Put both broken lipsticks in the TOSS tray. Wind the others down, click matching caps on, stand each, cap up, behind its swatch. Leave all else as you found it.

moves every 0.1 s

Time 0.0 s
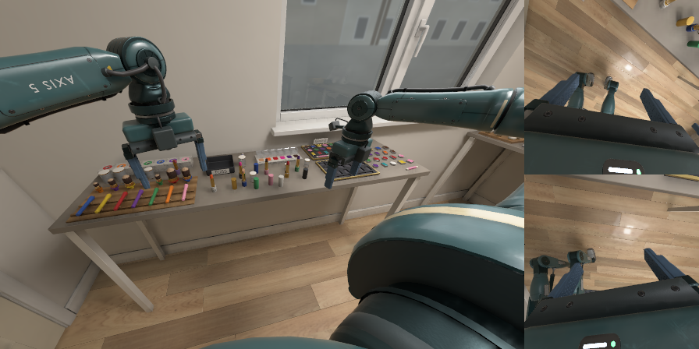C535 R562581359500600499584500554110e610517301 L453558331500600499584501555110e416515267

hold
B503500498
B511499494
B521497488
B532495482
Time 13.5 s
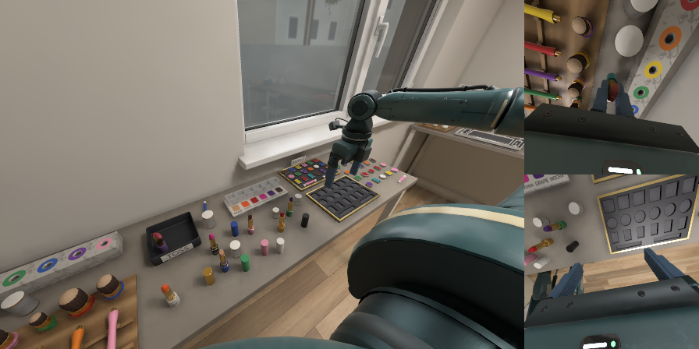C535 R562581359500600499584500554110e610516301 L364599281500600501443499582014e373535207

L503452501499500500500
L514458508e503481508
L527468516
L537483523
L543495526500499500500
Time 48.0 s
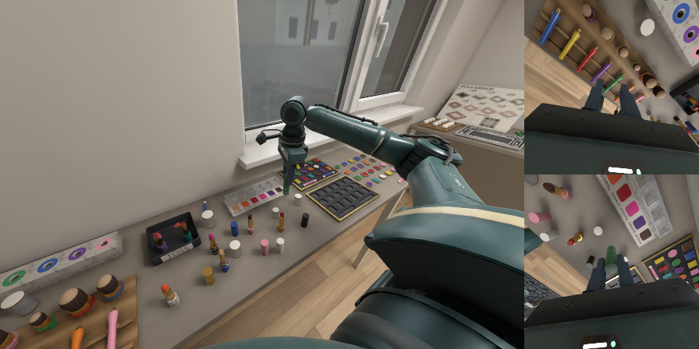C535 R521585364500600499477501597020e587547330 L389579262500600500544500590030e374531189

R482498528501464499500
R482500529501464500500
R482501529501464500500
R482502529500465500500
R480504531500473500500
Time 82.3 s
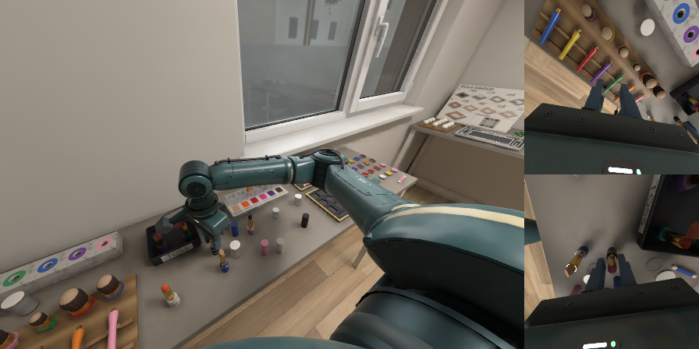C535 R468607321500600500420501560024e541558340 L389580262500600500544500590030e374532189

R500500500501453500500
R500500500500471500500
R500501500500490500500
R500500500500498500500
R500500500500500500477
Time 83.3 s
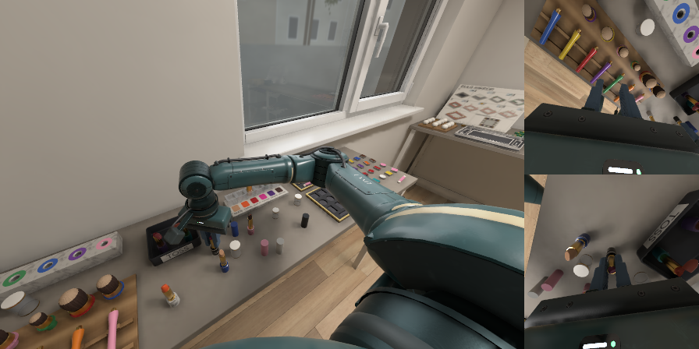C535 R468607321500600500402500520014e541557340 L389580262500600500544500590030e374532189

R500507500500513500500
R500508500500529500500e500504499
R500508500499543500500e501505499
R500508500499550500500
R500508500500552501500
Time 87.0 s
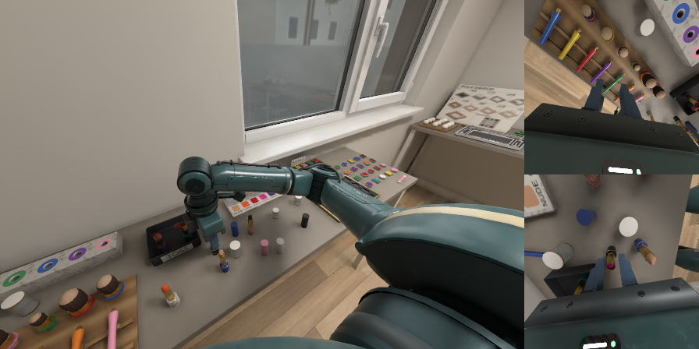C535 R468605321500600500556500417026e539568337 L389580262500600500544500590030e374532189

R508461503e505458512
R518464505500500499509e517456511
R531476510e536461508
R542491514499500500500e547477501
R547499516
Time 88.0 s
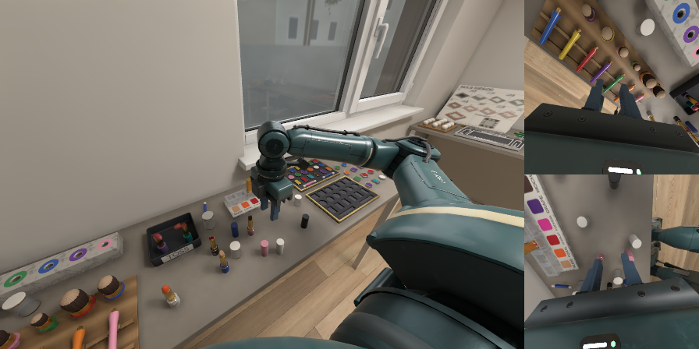C535 R509592335499600500556500417035e581548334 L389580262500600500544500590030e374532189

R546502516
R546502516500499499500
R547503516
R544506515
R532514511
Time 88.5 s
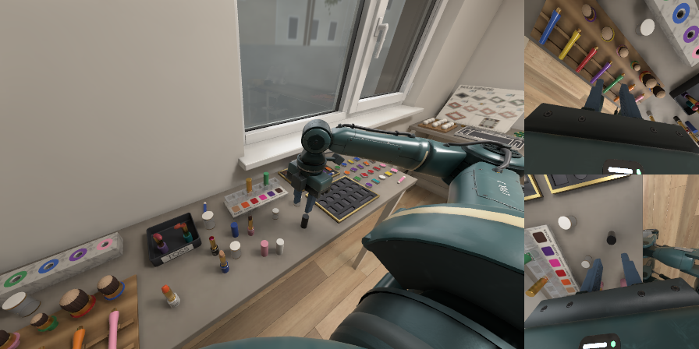C535 R533594343499600500557500418035e602544318 L389580262500600500544500590030e374532189

R520520507
R509515503
R503506501
hold
hold
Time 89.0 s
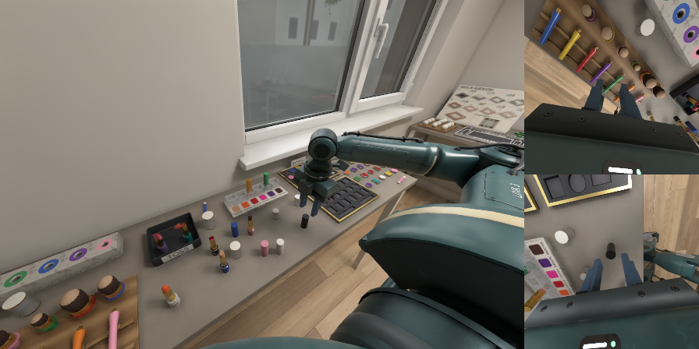C535 R537599344500600500557500418035e606543315 L389580262500600500544500590030e374532189

R498514501
R497527501
R498532501
R499527501
R500518500
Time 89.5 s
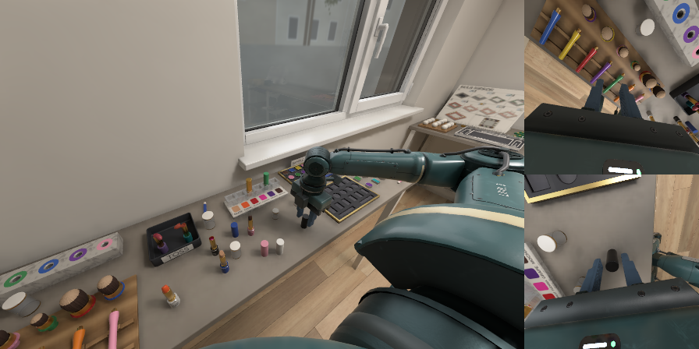C535 R536612344500600500557500418035e604546316 L389580262500600500544500590030e374532189

R500508500
hold
hold
R500500500500500500466
hold
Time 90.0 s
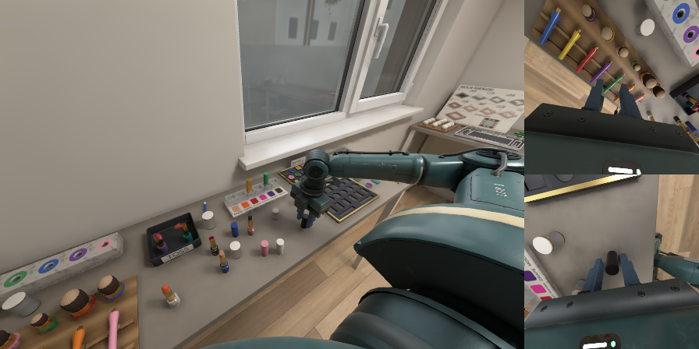C535 R536613345500600500557500418026e604546316 L389580262500600500544500590030e374532189

hold
hold
hold
hold
R500482500
R500464499
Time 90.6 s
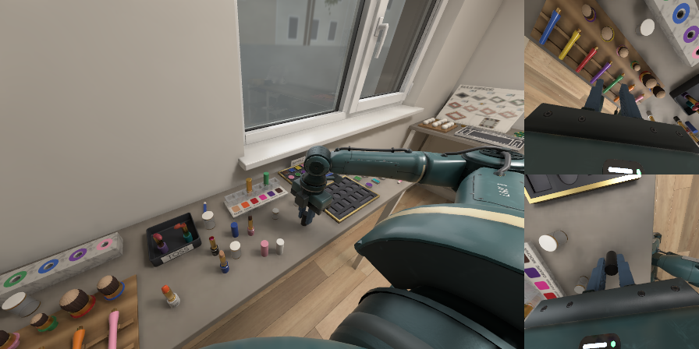C535 R536608345500600500557500418021e605545316 L389580262500600500544500590030e374532189

R500453499500498500500
R497451499500495500500
R484458494500486499500
R469471489500477499500
R457485486500473499500
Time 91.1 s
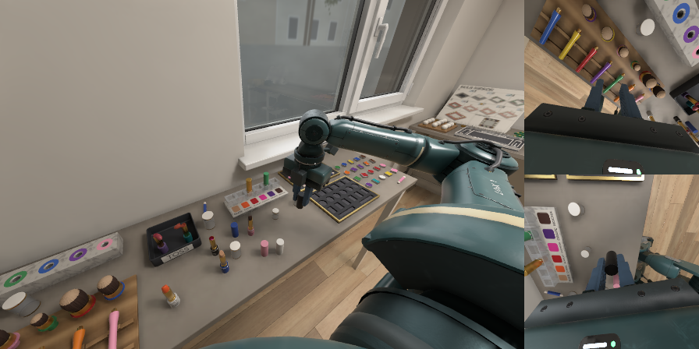C535 R527587341500600500576500435021e600544321 L389580262500600500544500590030e374532189

R452496484500472500500e459506532
R450500483500472500500
R449500483500473500500
R449501483500473500500
R450501483500473501500
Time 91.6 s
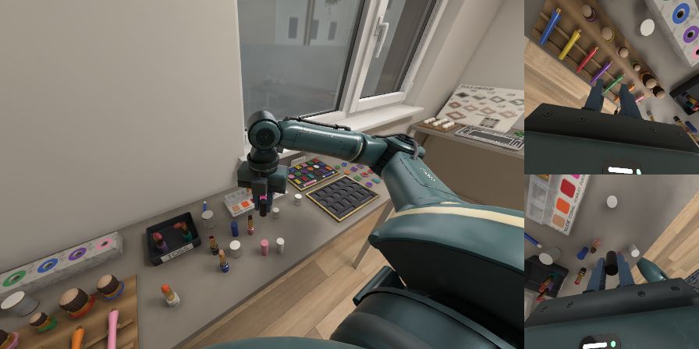C535 R499586332501600500598499481021e575547336 L389580262500600500544500590030e374532189

R450501482500473501500
R450501482500473500500e449494512
R450501483500472500500e449488508
R452502484500472500500e452492504
R462511487500473500500
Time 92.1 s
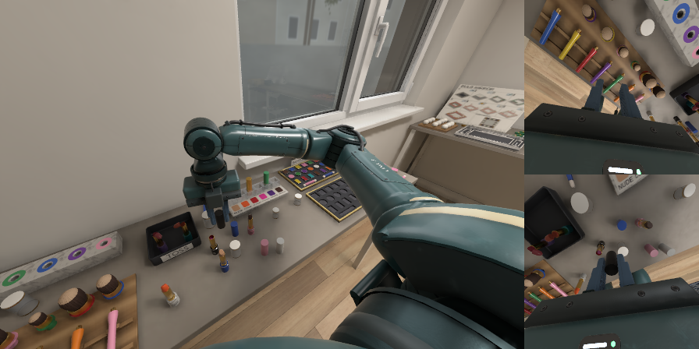C535 R473587323501600500595499533021e547545342 L389579262500600500544500590030e374531189

R474518491500475501500
R487513496500484501500
R496505499
hold
R501500500
hold
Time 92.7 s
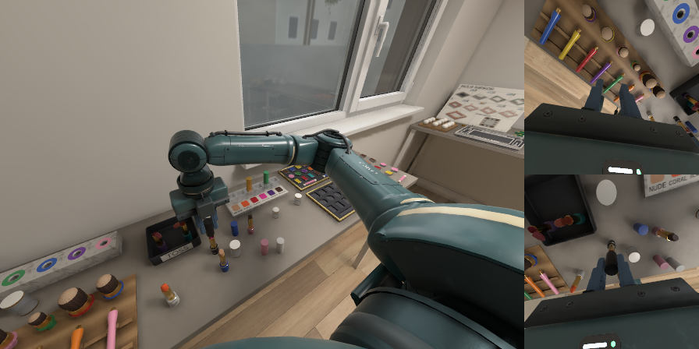C535 R468591321500600500587500550021e540547342 L389579262500600500544500590030e374531189

hold
R500501500
R500503500
R500505499
R500505499
R500505500
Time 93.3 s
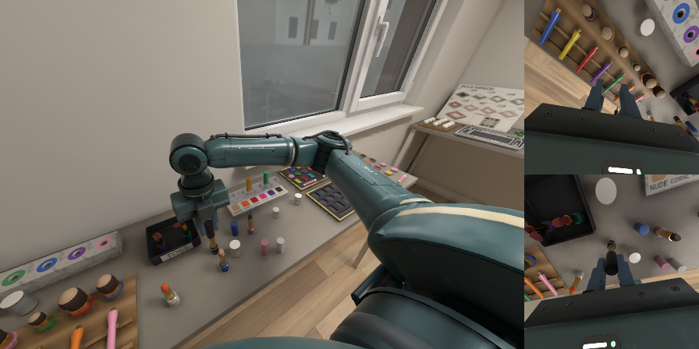C535 R468593321500600501587500550021e540548342 L389579262500600500544500590030e374531189

R500505500
R500505500
R500505500
R500504500
hold
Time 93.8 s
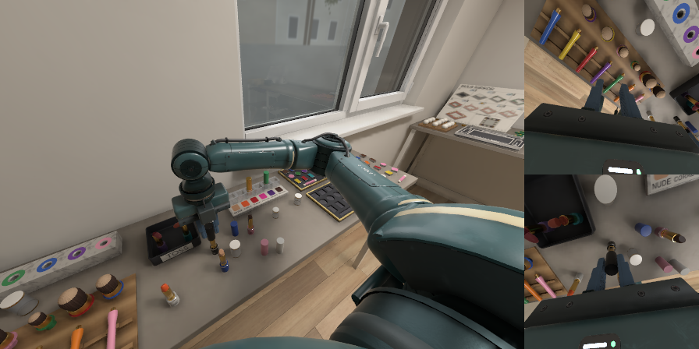C535 R468596321500600500587500550021e540549341 L389579262500600500544500590030e374531189

hold
hold
R500507500
R500515500
R500519500499500500500
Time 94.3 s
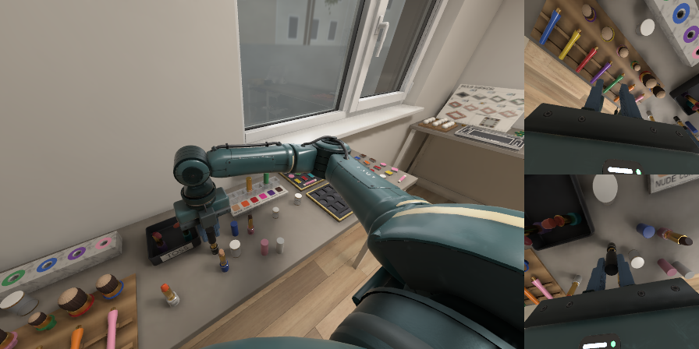C535 R468600321500600500587500550021e540551341 L389579262500600500544500590030e374531189

R500518501
R500515500
R500511500
R500509500
R500510500
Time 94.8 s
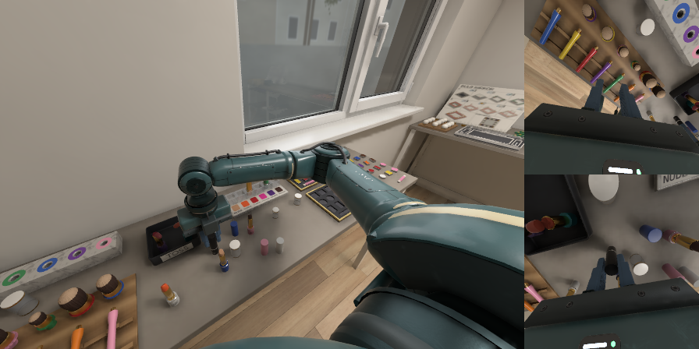C535 R468605322499600500587500550021e541554341 L389579262500600500544500590030e374531189

hold
R500509500
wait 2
R500491500
R500473500500498500500e499484502
R500457500500489500500e496476502
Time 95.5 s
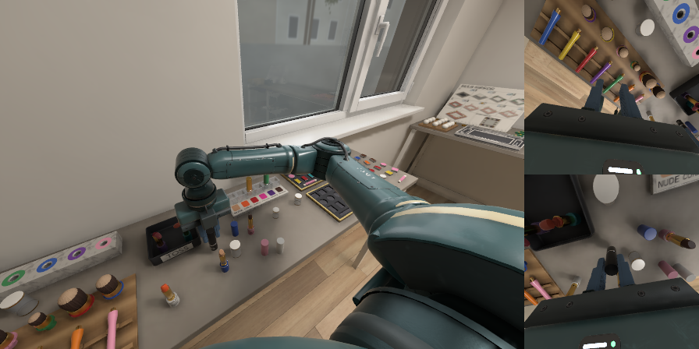C535 R468598321499600500585501552021e541552341 L389579262500600500544500590030e374532189

R501453500500478499500e496474502
R502455504500469499500e499476502
R505460510501464499500e505471501
R511472522501462500500e515478501
R515485533500461500500e522490501
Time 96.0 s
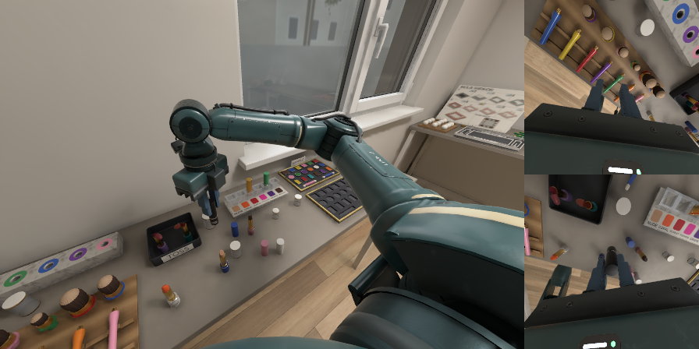C535 R470579326500600500546500589021e543539342 L389580262500600500544500590030e374532189

R518496539500461499500e521498500
R518500540500461499500
R519500540501461499500
R519500540501461500500
R518501540500461500500
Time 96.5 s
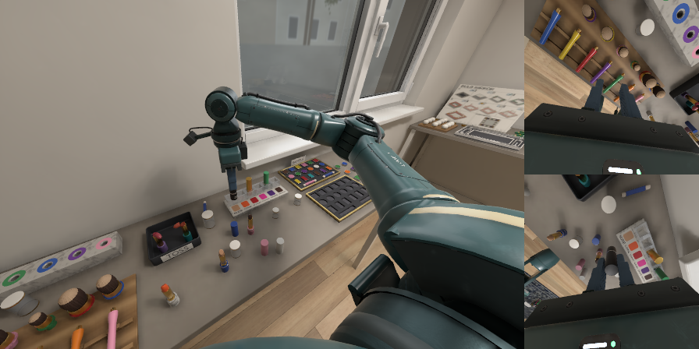C535 R481578350500600499468500595021e553539342 L389579262500600500544500590030e374531189

R518501540500461500500
R518500540501460500500
R519500540501462500500e507495499
R520500543501473499500
R520502545501484500500
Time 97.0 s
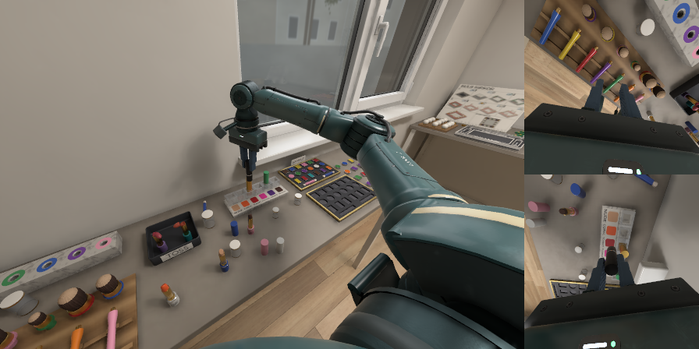C535 R492578373500600500420500560021e558538341 L389579262500600500544500590030e374531189

R518514540501492500500
R514526533
R508534520
R503534507
R500522500500500500500
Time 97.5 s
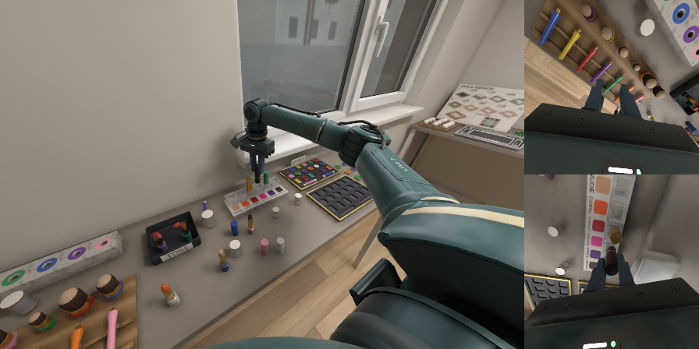C535 R497592384500600500417500556021e558543341 L389579262500600500544500590030e374531189

hold
hold
hold
R500500500
R500505500
R501513500
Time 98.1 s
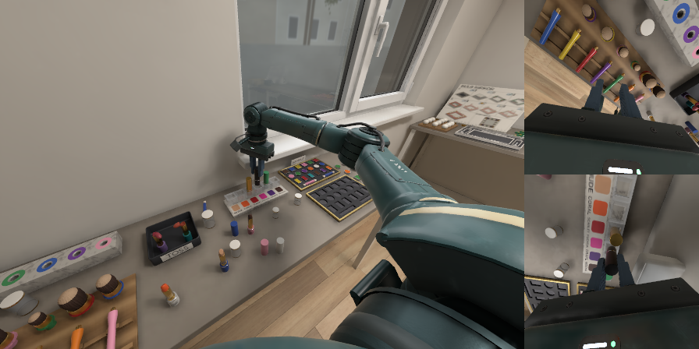C535 R497594384500600500417500556021e558545341 L389579262500600500544500590030e374531189

R501519500
R501520500
R500516500
R500509500
R500504500
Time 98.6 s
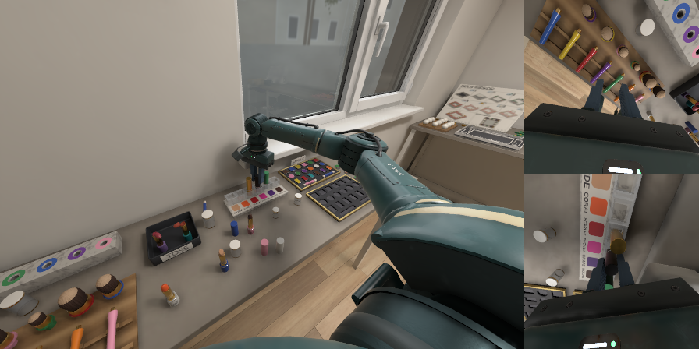C535 R497602384500600500417500556021e559548341 L389579262500600500544500590030e374531189

R500503500
hold
hold
R500501500500500500510
R500500500
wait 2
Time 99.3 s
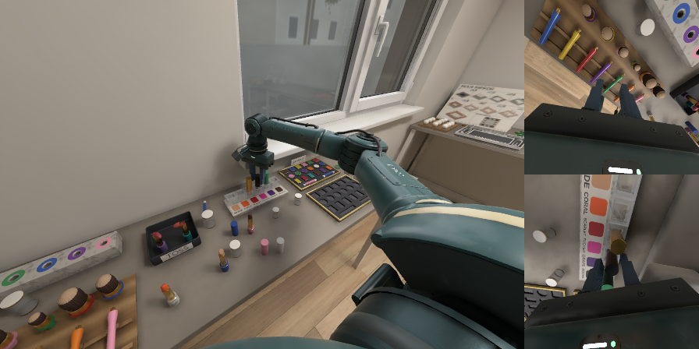C535 R498602384500600500417500556031e559548341 L389579262500600500544500590030e374531189

hold
hold
R500482499e500489501
R499465495500500500497
R495465480
R491477464500499500500
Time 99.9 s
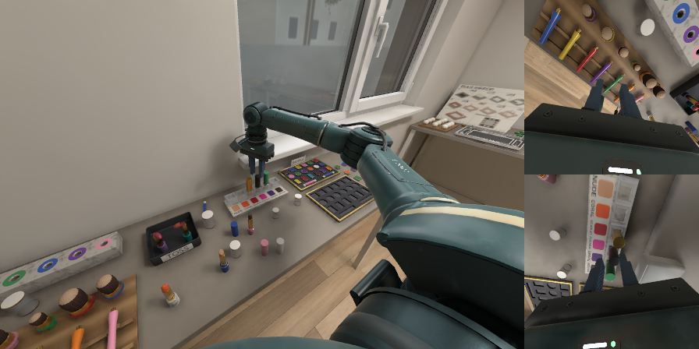C535 R496591380500600500417500556028e560544341 L389579262500600500544500590030e374532189

R488489453500494500500
R486498448500488499500
R486502447499483499500
R485502447499481500500
R486502448500481500500e496498501
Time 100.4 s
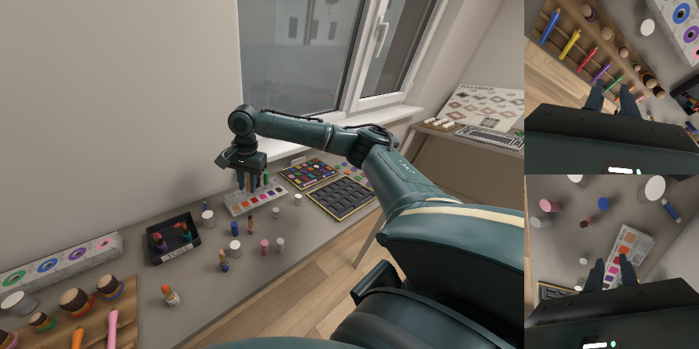C535 R489589353500600500407500536028e562545340 L389579262500600500544500590030e374532189

R486503447500480500500
R486502447499480500500
R485503447499481500500
R485502448500481500500
R486503449500481500500
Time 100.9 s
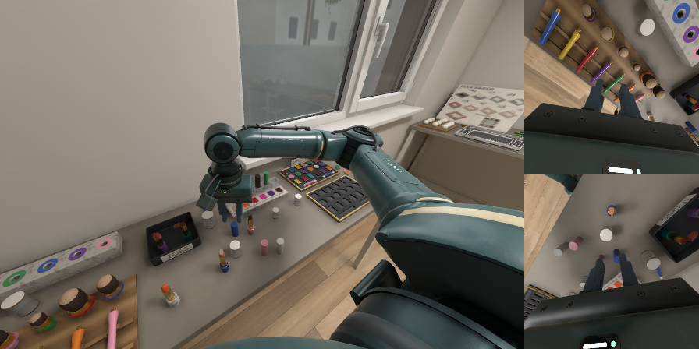C535 R481590325500600501400500500028e554545342 L389580262500600500544500590030e374532189

R488505456499481499500
R491508465499482499500
R495506480499489500500
hold
hold
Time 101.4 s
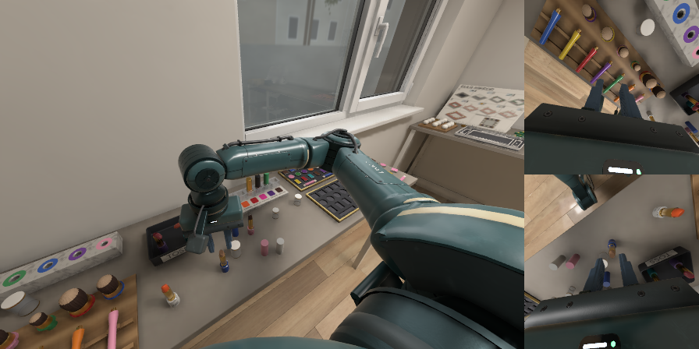C535 R477593309500600500403500476028e544547342 L389580262500600500544500590030e374532189

R500500501500500500500
R500502500
R499514499
R499527499
R499532500
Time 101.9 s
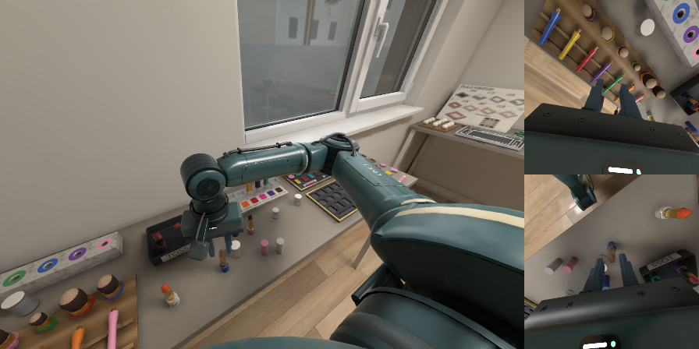C535 R477598309500600500403500476028e544550342 L389580262500600500544500590030e374532189

R500529500
R500519500
R500508500
R500502500
hold
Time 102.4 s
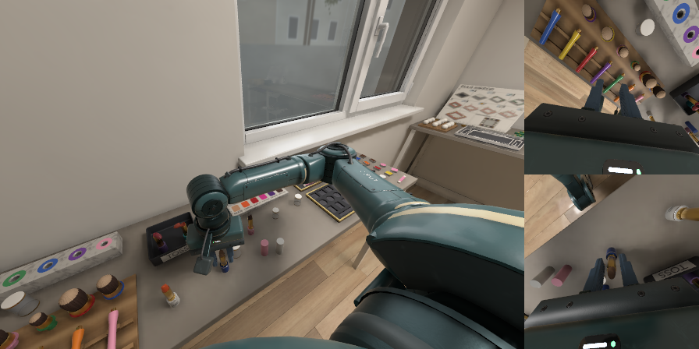C535 R477607309500600500403500476028e545554341 L389580262500600500544500590030e374532189

R500500500500500500473
hold
hold
hold
hold
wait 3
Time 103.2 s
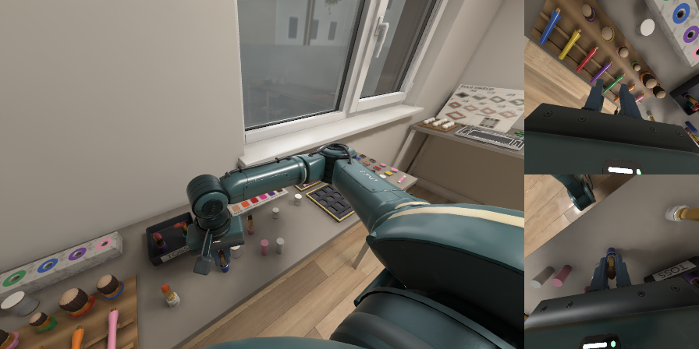C535 R477607309500600500403500476014e545554341 L389580262500600500544500590030e374532189

R500504500500506500500
R500507500500514501500
R500508500500529501500e500503499
R500508500500543500500
R500508500499550500500
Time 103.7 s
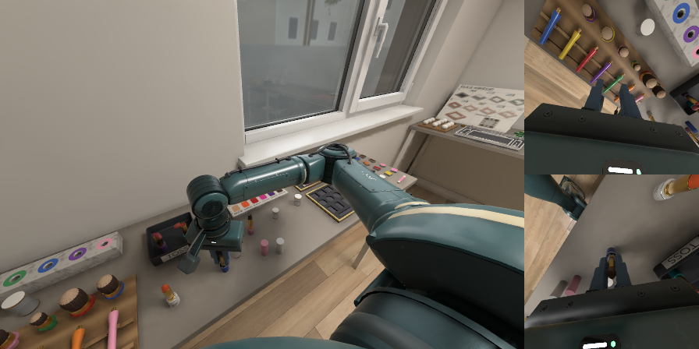C535 R477607309500600501400500506014e545555341 L389580262500600500544500590030e374532189

R500508500499552501500
R501508500499552501500
R501508500499552501500
R501508500499552501500
R500508500499552500500e502507499
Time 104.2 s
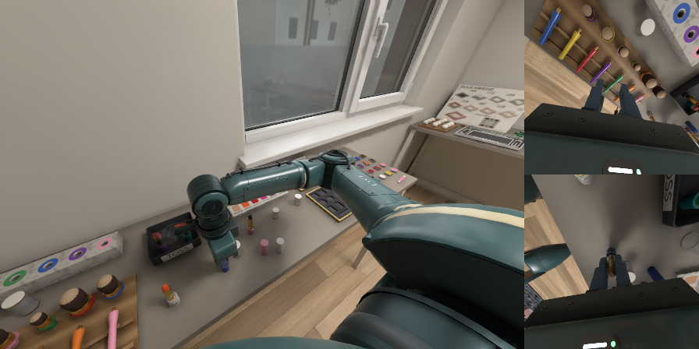C535 R477607309500600500455500589014e545559340 L389580262500600500544500590030e374532189

R500508500499552500500
R501508500500552500500
R501508500500552501500
R501508500499552501500
R501508500499552500500
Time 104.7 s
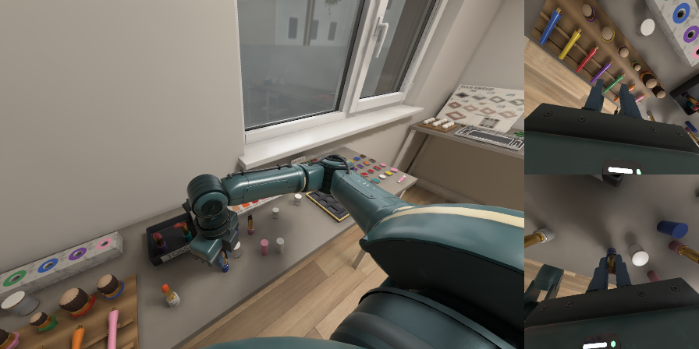C535 R477607310500600500539500592014e545562340 L389580262500600500544500590030e374532189

R501508499499552500500
R501508499500552500500e500509497
R501508499500552500500e500509497
R501508499499552500500e502507498
R501508499499552501500e503499500
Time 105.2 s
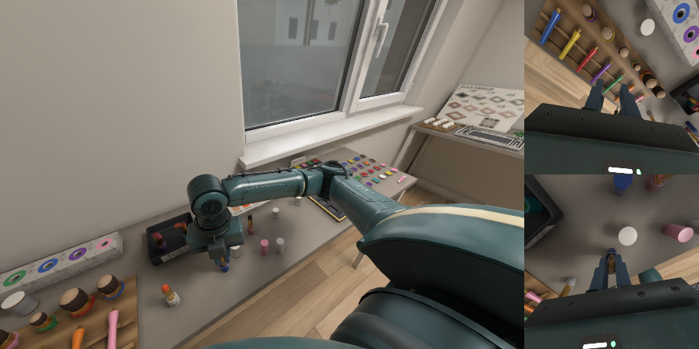C535 R477607310500600500599500512014e545565338 L389580262500600500544500590030e374532189

R501508499499552501500e501500499
R500507499499549500500e501506498
R500504499499533500500
R500500499500515501510
R500500499500498500500
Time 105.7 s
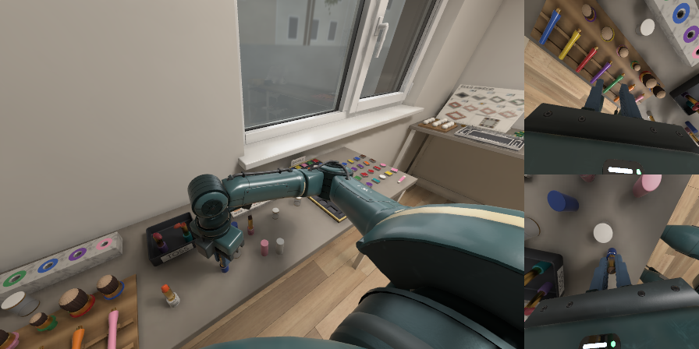C535 R477607309500600500585500447014e545566338 L389580262500600500544500590030e374532189

R500500499500485500500
R500500500500468500500
R500500500500454500500
R500500500500448500500
R500500500500447499500
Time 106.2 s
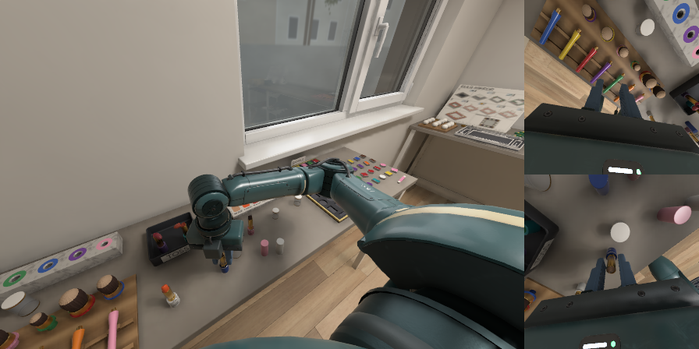C535 R477607309500600500600500507024e545564339 L389580262500600500544500590030e374532189

R500500500501447499500
R500500499500447500500e499491502
R500500500500447500500
R500500500500447499500
R500500500501447499500
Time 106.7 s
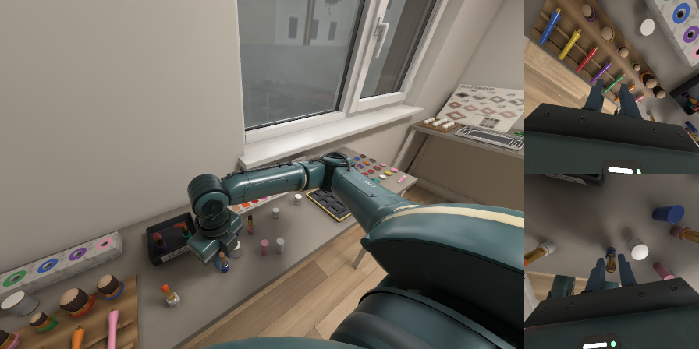C535 R477607309500600500549500587024e545560340 L389580262500600500544500590030e374532189

R500500500501447500500
R500500500500447500500
R500500500500447499500
R500500500500447499500e499491502
R500500500500447500500
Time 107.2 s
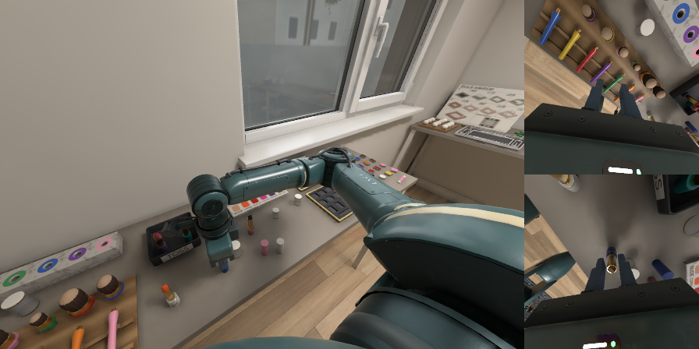C535 R477607309500600500463500593024e545556341 L389580262500600500544500590030e374532189

R500500500500447500500
R500500500501447500500
R500501500501446499500
R500500500501450499500
R500500500500469500500
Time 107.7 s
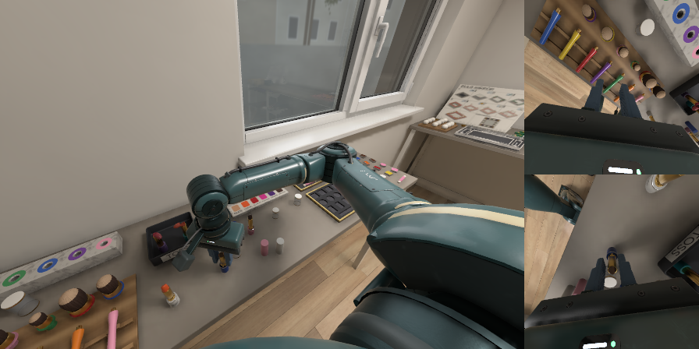C535 R477607309500600500401500512024e545554341 L389579262500600500544500590030e374532189

R500500500500489500500
hold
R500500500500500500476
hold
hold
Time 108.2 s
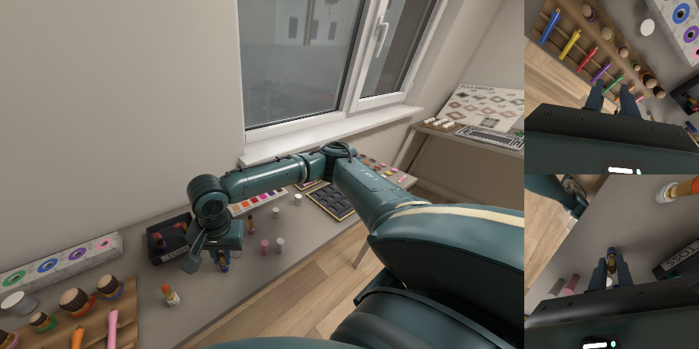C535 R477607309500600500400500502018e545554341 L389579262500600500544500590030e374532189

hold
R500501500500501500500
R500504500500506500500
R500507500500513500500
R500508500499529500500e500504499
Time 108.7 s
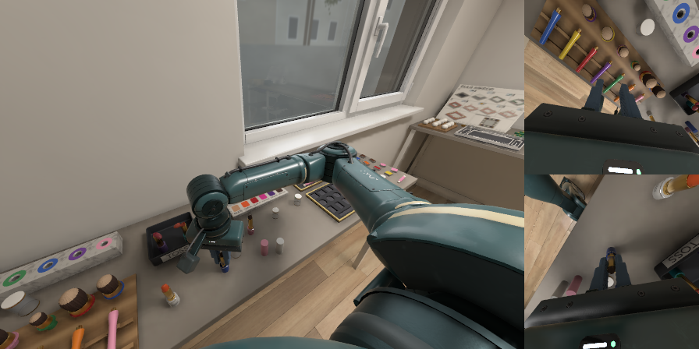C535 R477607309500600500400500508014e545554341 L389579262500600500544500590030e374532189

R500508500499543501500e501504499
R500508500500550501500e502508499
R500508500499552501500e502511498
R500508500499552501500e502510498
R500508500499552501500
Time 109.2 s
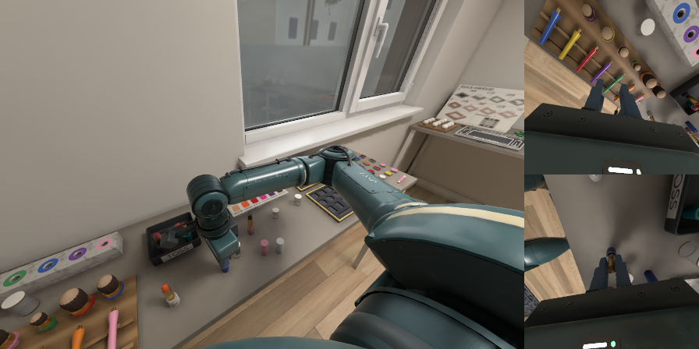C535 R477607309500600500445500584014e545556341 L389580262500600500544500590030e374532189

R500508500500552501500
R500508500500552500500
R500508500500552500500
R500508500500552501500
R500508500500552501500e501508498
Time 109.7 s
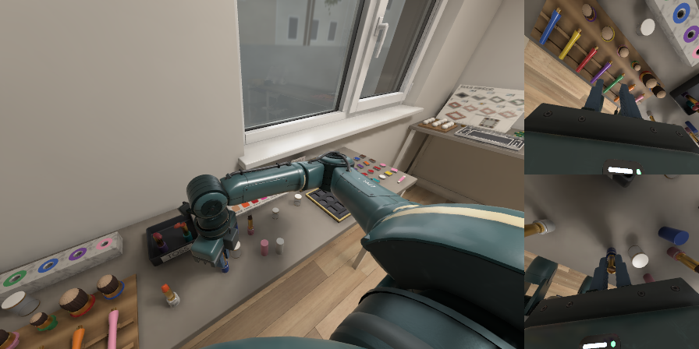C535 R477607309500600500537500593014e545560340 L389580262500600500544500590030e374532189

R500508500499552501500
R501508500499552500500
R501508500500552500500
R500508500499552500500
R500508500499552500500
